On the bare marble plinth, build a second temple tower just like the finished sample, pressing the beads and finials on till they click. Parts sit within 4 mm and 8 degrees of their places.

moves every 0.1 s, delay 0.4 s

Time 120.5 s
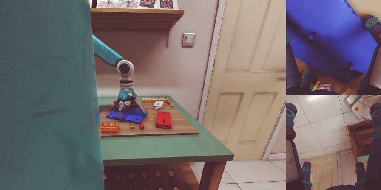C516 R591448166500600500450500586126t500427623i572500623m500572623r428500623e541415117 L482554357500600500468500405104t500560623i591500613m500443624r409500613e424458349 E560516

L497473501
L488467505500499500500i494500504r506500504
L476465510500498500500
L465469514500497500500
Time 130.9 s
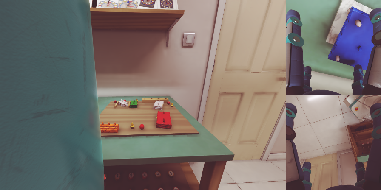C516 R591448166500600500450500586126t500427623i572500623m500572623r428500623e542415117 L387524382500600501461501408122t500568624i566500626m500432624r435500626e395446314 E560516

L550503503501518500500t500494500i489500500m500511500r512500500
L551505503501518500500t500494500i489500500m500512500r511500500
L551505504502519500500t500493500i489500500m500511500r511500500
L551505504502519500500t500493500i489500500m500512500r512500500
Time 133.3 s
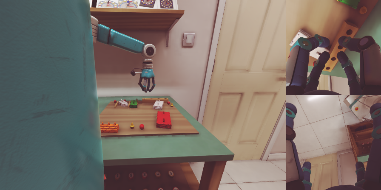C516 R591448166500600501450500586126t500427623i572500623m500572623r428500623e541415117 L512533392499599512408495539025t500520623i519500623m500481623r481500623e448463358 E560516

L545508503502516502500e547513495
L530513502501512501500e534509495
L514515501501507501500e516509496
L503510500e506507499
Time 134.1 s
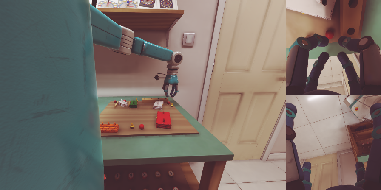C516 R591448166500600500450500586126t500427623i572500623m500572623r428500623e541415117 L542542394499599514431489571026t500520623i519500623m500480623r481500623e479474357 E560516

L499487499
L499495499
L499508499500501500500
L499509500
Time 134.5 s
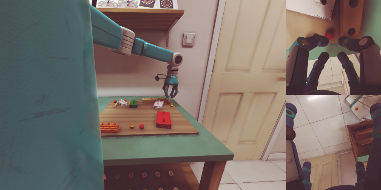C516 R591448166500600500450500586126t500427623i572500623m500572623r428500623e541415117 L542541394499599514430489571026t500520623i519500623m500480623r481500623e478474357 E560516

L499503500
hold
hold
L500499500
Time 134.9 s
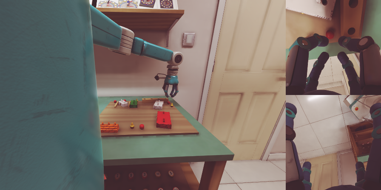C516 R591448166500600500450500586126t500427623i572500623m500572623r428500623e541415117 L542542394499599514431489572026t500520623i519500623m500480623r481500623e478474357 E560516

hold
L500494500500499499500
L500487501499498499500
L501490501499497498500
L501503500500497498500
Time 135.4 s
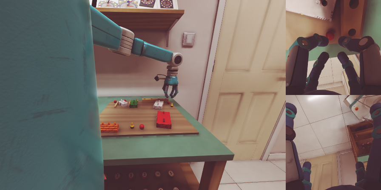C516 R591448166500600500450500586126t500427623i572500623m500572623r428500623e541415117 L542543394499599514431489572026t500520623i519500623m500480623r481500623e478474357 E560516

L499510500500498499500
L499506500
hold
hold
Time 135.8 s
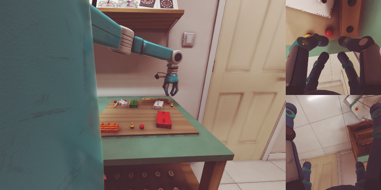C516 R591448166500600500450500586126t500427623i572500623m500572623r428500623e541415118 L542540395501599513429491569026t500520623i519500623m500480623r481500623e478474357 E560516

hold
L499491499501501501500
L499486499501502501500
L499495499500502501500
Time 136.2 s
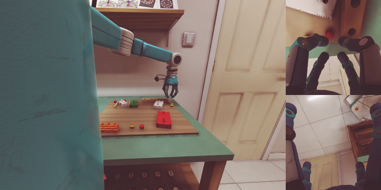C516 R591448166500600500450500586126t500427623i572500623m500572623r428500623e541415118 L542542395501599513428492569026t500520623i519500623m500480623r481500623e478475357 E560516

L499508499500502502500
L499510499
hold
hold
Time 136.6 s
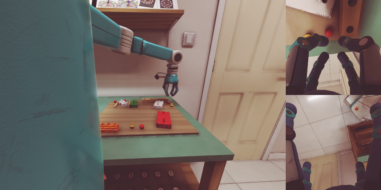C516 R591448166500600500450500586126t500427623i572500623m500572623r428500623e541415118 L542540394500599514429490570026t500520623i519500623m500480623r481500623e478473357 E560516

hold
L500492500
L500486500
L499488500500499499500
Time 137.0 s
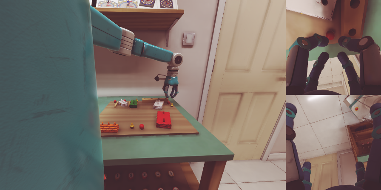C516 R591448166500600500450500586126t500427623i572500623m500572623r428500623e541415118 L542543394499599514430489571026t500520623i519500623m500480623r481500623e478475357 E560516

L499496501500498498500
L500505501500498498500
L500510500500498499500e501503500
L499507500500499499500e500500500
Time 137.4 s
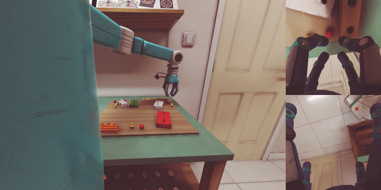C516 R591448166500600500450500586126t500427623i572500623m500572623r428500623e541415118 L542539394499599514430489570026t500520623i519500623m500480623r481500623e478473357 E560516

L499501500
L499499500
hold
L500497500
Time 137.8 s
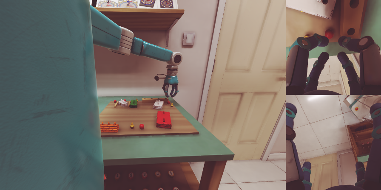C516 R591447166500600500450500586126t500427623i572500623m500572623r428500623e541415118 L542542394501599514428491569026t500520623i519500623m500480623r481500623e477474357 E560516

L500491499500501501500
L499487498500502502500
L499496498500502502500
L499508499500502501500
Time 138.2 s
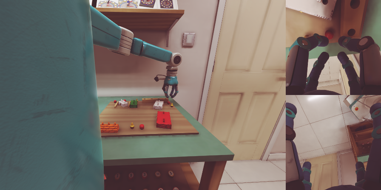C516 R591448166500600500450500586126t500427623i572500623m500572623r428500623e541415117 L542542395501599514428491569026t500520623i519500623m500480623r481500623e477474357 E560516

L499510500500502501500
hold
L500499499500500500500
L500498499
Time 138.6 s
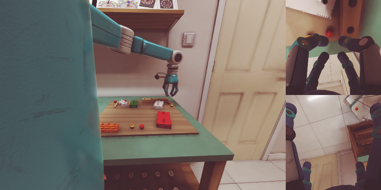C516 R591448166500600500450500586126t500427623i572500623m500572623r428500623e541415118 L542541394499599514430490570026t500520623i519500623m500480623r481500623e478473357 E560516

hold
hold
L500491500
L500486500
L500489500500498499500
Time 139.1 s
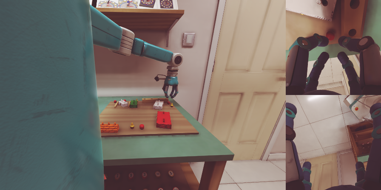C516 R591448166500600500450500586126t500427623i572500623m500572623r428500623e541415117 L542543394499599514431489571026t500520623i519500623m500480623r481500623e478474357 E560516

L500497501500497498500
L500505501500497498500
L499510500
L499507500
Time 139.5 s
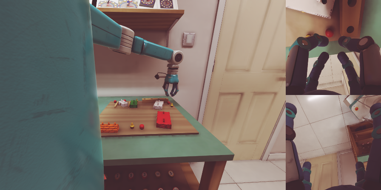C516 R591448166500600500450500586126t500427623i572500623m500572623r428500623e541415118 L542539394499599514430490571026t500520623i519500623m500480623r481500623e478473357 E560516

hold
hold
hold
hold
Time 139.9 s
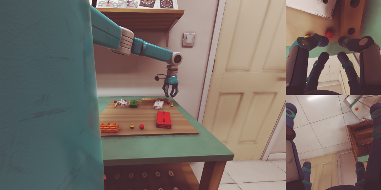C516 R591448166500600500450500586126t500427623i572500623m500572623r428500623e541415117 L542542394501599514428491569026t500520623i519500623m500480623r481500623e478474357 E560516

L499492499500501500500
L499487498500502501500
L499495498500502501500
L499508499500502501500
L499510500
hold
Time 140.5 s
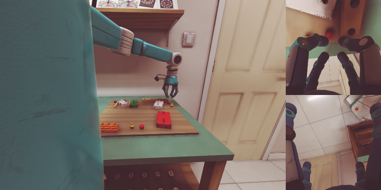C516 R591448166500600500450500586126t500427623i572500623m500572623r428500623e541415117 L542541394500599514429491569026t500520623i519500623m500480623r481500623e477473357 E560516

hold
hold
L499492499
L499486499
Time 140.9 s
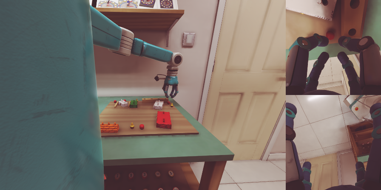C516 R591448166500600500450500586126t500427623i572500623m500572623r428500623e541415117 L542543394499599514430490571026t500520623i519500623m500480623r481500623e478475357 E560516

L500489500500499499500
L500497501500498499500
L500506501500497499500
L500510500
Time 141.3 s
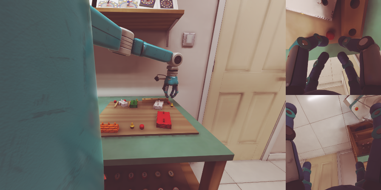C516 R591448166500600500450500586126t500427623i572500623m500572623r428500623e541415117 L542541394500599514430490571026t500520623i519500623m500480623r481500623e477473357 E560516

L499507499
hold
hold
L500498500
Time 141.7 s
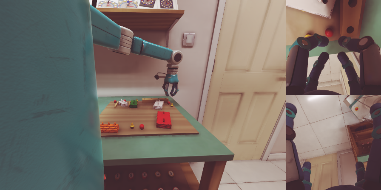C516 R591448166500600500450500586126t500427623i572500623m500572623r428500623e541415117 L542541394500599514428491569026t500520623i519500623m500480623r481500623e477474357 E560516

hold
L500497500
L499492500
L499487500
L499490499500501501500
L499497499500503501500
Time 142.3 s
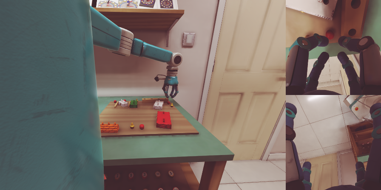C516 R591448166500600500450500586126t500427623i572500623m500572623r428500623e541415117 L542542394500599514428491569026t500520623i519500623m500480623r481500623e477475357 E560516

L500505500500503501500
L500510500500502501500e504502499
L499507500
L500501500
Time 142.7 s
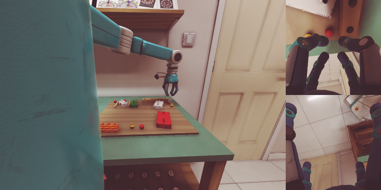C516 R591448166500600500450500586126t500427623i572500623m500572623r428500623e541415118 L542539394500599514429490570026t500520623i519500623m500480623r481500623e477473357 E560516

hold
hold
L499492499
L498487499
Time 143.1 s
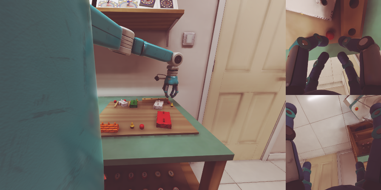C516 R591448166500600500450500586126t500427623i572500623m500572623r428500623e541415117 L542542394499599514431489572026t500520623i519500623m500480623r481500623e478474357 E560516

L499495499
L499508499
L500509500
hold
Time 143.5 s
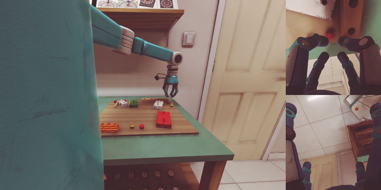C516 R591448166500600500450500586126t500427623i572500623m500572623r428500623e541415118 L542540394499599514431489571026t500520623i519500623m500480623r481500623e478473357 E560516

hold
L499498499
hold
L499500500
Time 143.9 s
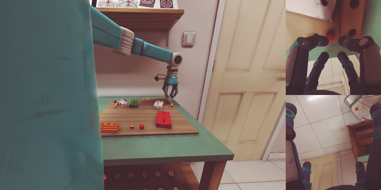C516 R591448166500600500450500586126t500427623i572500623m500572623r428500623e541415117 L542543394499599514431489571026t500520623i519500623m500480623r481500623e478474357 E560516

L500507499
L500515499499499500500
L499520499
L499520500499499500500
L500517500499500499500
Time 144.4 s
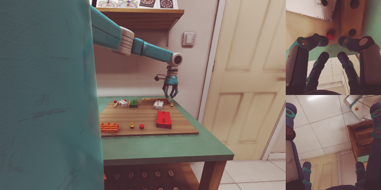C516 R591448166500600500450500586126t500427623i572500623m500572623r428500623e541415118 L542543394499599514431489571026t500520623i519500623m500480623r481500623e478475357 E560516

L500513499
L499506500500500500500
L499501500
hold
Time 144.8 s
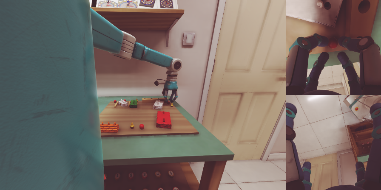C516 R591448166500600500450500586126t500427623i572500623m500572623r428500623e541415117 L542552394499599512430490571026t500520623i519500623m500480623r481500623e480480357 E560516

hold
Lt500495500i495500500m500504500r504500500
L498500499
L499500500t500495500i495500500m500504500r505500500
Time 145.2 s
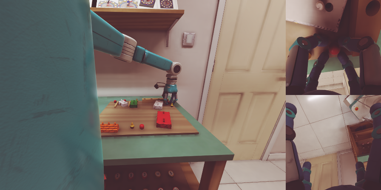C516 R591448166500600500450500586126t500427623i572500623m500572623r428500623e541415118 L542554394499599512430491571026t500520623i519500623m500480623r481500623e480481357 E560516

Lt500495500i494500500m500505500r505500500
Lt500495500i495500500r505500500
Lt500497500i494500500r505500500
Lt500500499i493500499m500500499r500500499
Lt500494497i492500496m500507496r507500496
